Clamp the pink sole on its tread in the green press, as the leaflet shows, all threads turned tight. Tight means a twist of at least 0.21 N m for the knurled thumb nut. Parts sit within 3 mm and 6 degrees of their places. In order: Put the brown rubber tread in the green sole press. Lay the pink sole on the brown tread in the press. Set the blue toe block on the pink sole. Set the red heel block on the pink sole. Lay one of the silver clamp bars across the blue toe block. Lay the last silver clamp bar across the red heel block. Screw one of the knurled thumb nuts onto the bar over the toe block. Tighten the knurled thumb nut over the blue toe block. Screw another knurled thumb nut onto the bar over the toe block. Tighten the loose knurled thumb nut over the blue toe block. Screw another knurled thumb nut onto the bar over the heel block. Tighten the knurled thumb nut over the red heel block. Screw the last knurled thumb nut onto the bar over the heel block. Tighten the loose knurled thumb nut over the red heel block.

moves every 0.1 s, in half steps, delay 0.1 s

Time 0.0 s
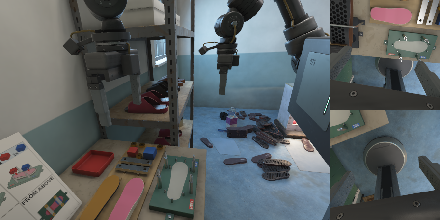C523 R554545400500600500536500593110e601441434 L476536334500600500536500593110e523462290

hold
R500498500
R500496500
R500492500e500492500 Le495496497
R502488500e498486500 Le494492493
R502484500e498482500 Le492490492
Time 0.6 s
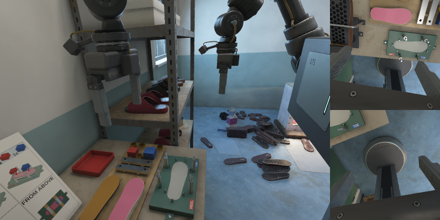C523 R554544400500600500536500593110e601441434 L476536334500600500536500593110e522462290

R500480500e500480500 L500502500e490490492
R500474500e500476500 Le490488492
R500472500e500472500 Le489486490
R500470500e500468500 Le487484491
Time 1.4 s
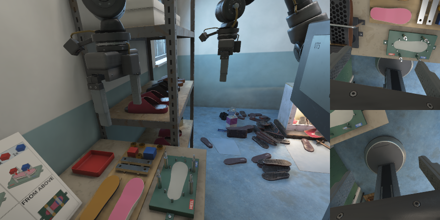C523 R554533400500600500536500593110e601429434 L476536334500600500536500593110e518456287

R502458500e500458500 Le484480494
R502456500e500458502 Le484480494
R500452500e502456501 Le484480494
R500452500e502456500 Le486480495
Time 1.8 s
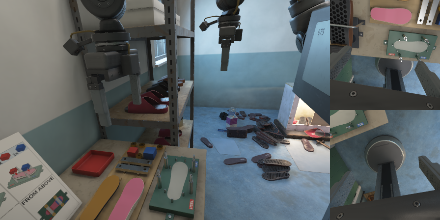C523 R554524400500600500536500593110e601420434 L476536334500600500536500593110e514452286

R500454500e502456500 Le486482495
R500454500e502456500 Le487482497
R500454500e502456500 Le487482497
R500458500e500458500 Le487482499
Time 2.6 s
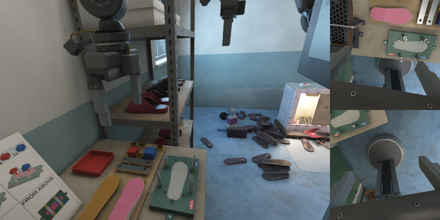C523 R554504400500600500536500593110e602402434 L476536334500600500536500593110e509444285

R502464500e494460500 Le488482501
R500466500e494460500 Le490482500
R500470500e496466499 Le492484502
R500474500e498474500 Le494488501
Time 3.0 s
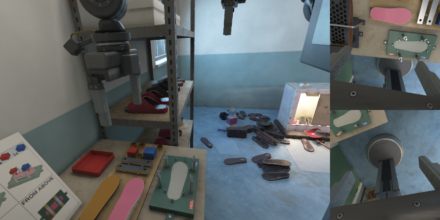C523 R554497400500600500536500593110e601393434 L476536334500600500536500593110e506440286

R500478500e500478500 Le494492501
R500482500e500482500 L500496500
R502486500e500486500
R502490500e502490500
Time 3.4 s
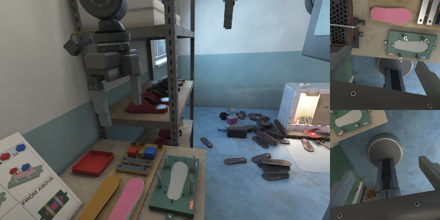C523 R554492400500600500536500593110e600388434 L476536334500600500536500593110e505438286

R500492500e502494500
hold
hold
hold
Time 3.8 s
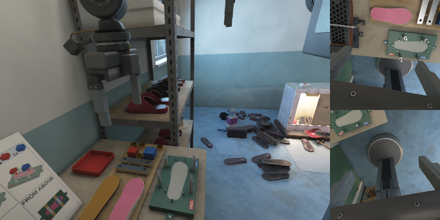C523 R554491400500600500536500593110e601387434 L476536334500600500536500593110e505437286

L506506484500526500466e496516474
L514516464500556500500e493534448
L519524444500584500500e497540429
L522530433500600500500e502536425
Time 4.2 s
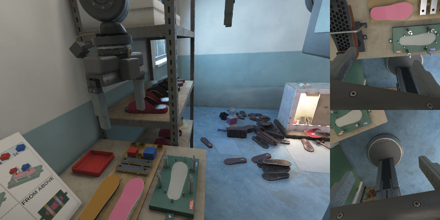C523 R554491401500600500536500593110e600387434 L478538329500600500559500580087e504441281

L523532426500608500500e508528424
L525530428500610500500e512522431
L526530430500612500500e515526428
L525530434500610500500e517524434
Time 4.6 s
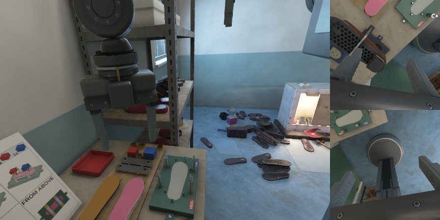C523 R554491400500600500536500593110e601387434 L482545314500600500599500515076e505447266

L524532430498610500500e519534429
L523532428499610502500e523528435
L525532428500610500500e527530434
L524528432500606500500e528530439
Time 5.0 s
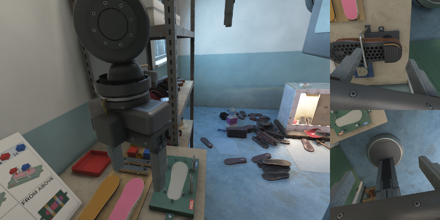C523 R554491400500600500536500593110e601387434 L487551299499600500580501440076e509454251

L520526441500592500500
L515518459500568500500
L509510479500538500500
hold
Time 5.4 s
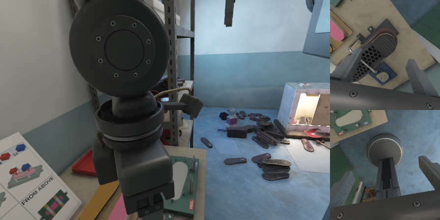C523 R554491400500600500536500593110e601387434 L491556288500600501532501405076e515458240

L500500500
hold
hold
B501500494
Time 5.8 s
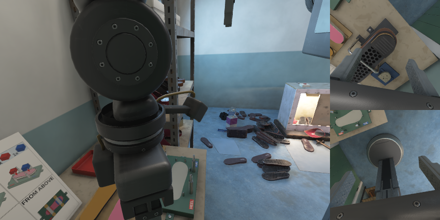C523 R554491400500600500536500593110e601387434 L491557288500600501530501405076e515459239

B503500483
B504500469
R500502506 L498498507 B506500457
R500502508 L498498509 B508500448
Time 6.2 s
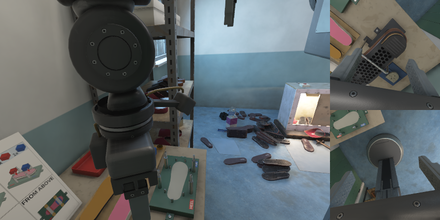C523 R556490405500600500542500591110e604387436 L487557297500600501524501403076e509459245

B509500440
R501500504 B510499432
B511499427
L502500501 B511499425
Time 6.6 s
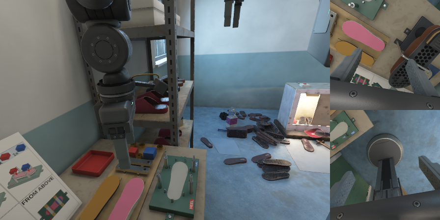C523 R565491422500600500559500581110e617387442 L476556329500600501505501400076e490459271

B511499424
B511499424
B511499428
B510499433
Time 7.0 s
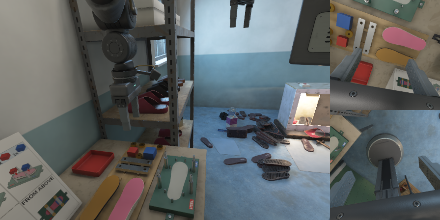C523 R580491438500600500576500566110e635387445 L472557368500600500482500402076e472459308

B509499441
B508499450
L499498496 B506500460
B504500472
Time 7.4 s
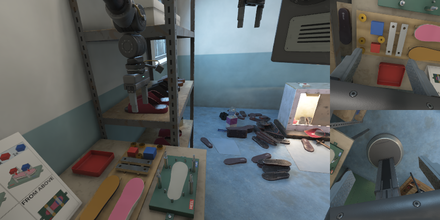C523 R594491447500600500586500552110e650387445 L475556397500600500465500406076e465459341

R499498496 B502500483
R497498495 L499500494
hold
hold
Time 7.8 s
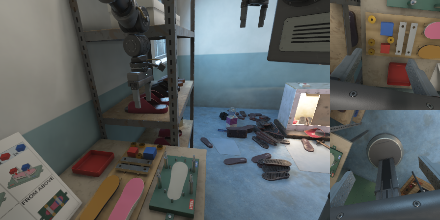C523 R597491449500600500588500548110e655387444 L476556403500600500462500408076e463459351

R500500500
hold
hold
hold
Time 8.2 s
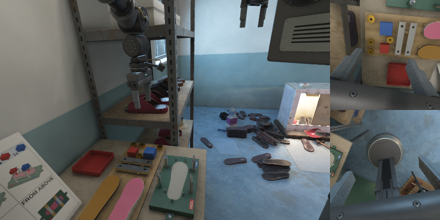C523 R597491449500600500588500548110e654387444 L476556403500600500462501408076e463459350

hold
hold
L492510485500510500500e496514483
L483524471500522502500e494526468
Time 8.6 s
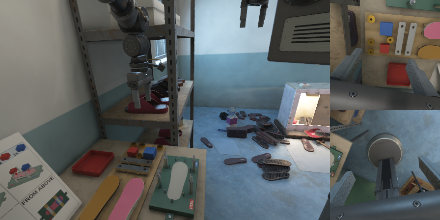C523 R597491449500600500588500548110e654387444 L476557403500600500461501408076e463459350

L469542450500534502500e494532450
L458556432500546500500e496544435
Re502500500 L453564419500554500500e498546424
Re499498504 L451566417500558500500e502546423
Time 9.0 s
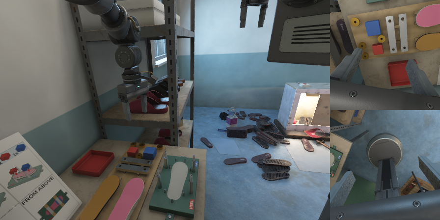C523 R597491449500600500588500548110e655387444 L469567391500600500437500422076e462465341

L449564418500560502500e506536433
L451568417500560502500e508530440
L451566417500560500500e509524446
L450566416500560500500e511530452
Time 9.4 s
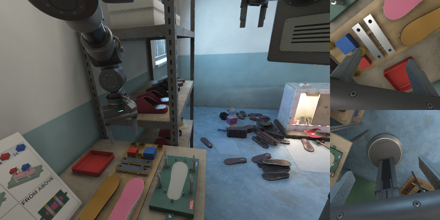C523 R597491449500600500588500548110e654387445 L458581374500600500410500456076e463474326

L450566416500560502500e510526458
L451566417500560502500e508524473
L452564421500558500500e506524484
L457558428500552500500
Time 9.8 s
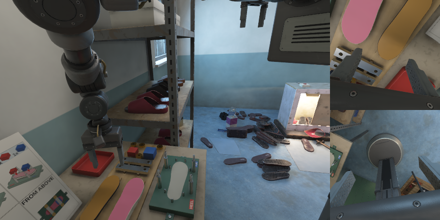C523 R597491448500600500588500548110e655387445 L448595356500600500400500497076e465479318

L468544446500540502500
L479528464500528502500
L489514482
L497504495500504500500
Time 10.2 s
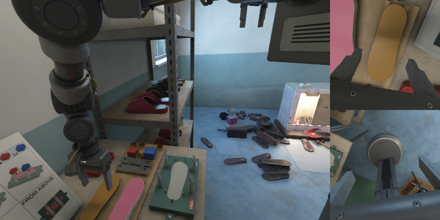C523 R596491449500600500588500548110e654387445 L441603346500600500403500524076e466483318

hold
hold
L502516501
L503534503
L503548503
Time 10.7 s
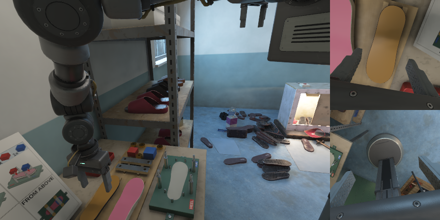C523 R597491449500600500588500548110e654387445 L441605345500600500403500524076e466484318

L501554504e504542524
L500546502e505538519
L502530501500502500474
L500514500
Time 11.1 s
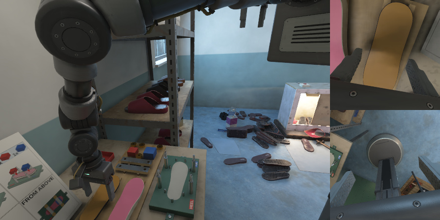C523 R597491449500600500588500548110e655387444 L441615346500600500403500524076e466492324

L500506500500500502500
hold
hold
hold
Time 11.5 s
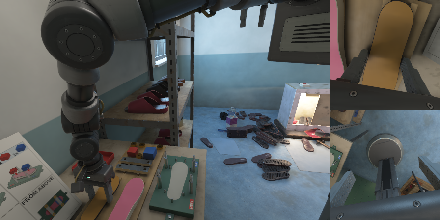C523 R597491449500600500588500548110e654387445 L441617346500600500403500525056e466493325

hold
hold
L500476500
L502450500
L502416500
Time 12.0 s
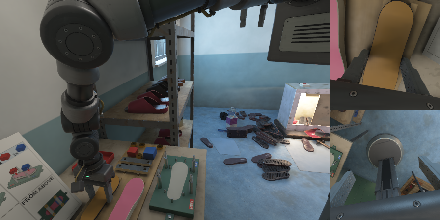C523 R596491449500600500588500548110e654387445 L441616346499600500403499525056e466492324

L508392500
L535392508
L568410516
L599446525
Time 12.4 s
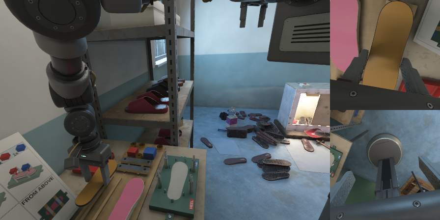C523 R597491449500600500588500548110e654387445 L444596347499600500403499525056e467480311

L619480530
L628498534500502498500
L628500534
L628500532e487512538
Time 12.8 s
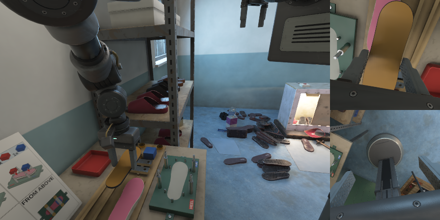C523 R597491448500600500588500548110e654387445 L467589352499600500403499525056e468478307

L629502530e483518558
L625510531
L616524529
L584560522
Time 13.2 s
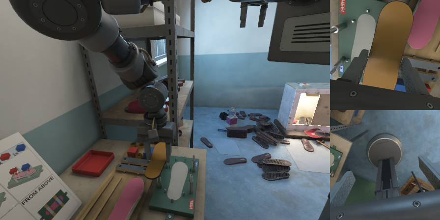C523 R597491448500600500588500548110e654387445 L494590359499600500403499525056e465482319

L547590513
L517586504
L504562499
L500530498
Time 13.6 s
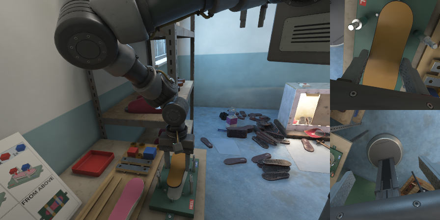C523 R597491449500600500588500548110e654387445 L506605362500600499403500525056e466496333

hold
hold
L500498500
L498502500
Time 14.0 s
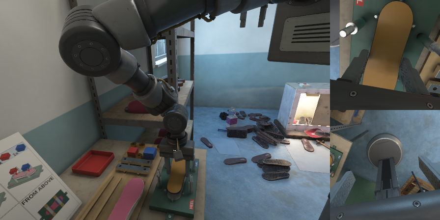C523 R597491448500600500588500548110e654387445 L506609362500600500403500525056e467498333

L498510500
L499518502502502500500
L498524500
L500526500500500500500e503512514
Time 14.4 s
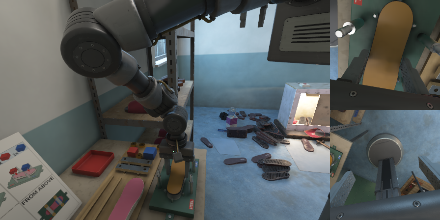C523 R597491449500600500588500548110e654387445 L506611362500600500403500526056e467499333

L500524502
L500518502
L500510500
hold
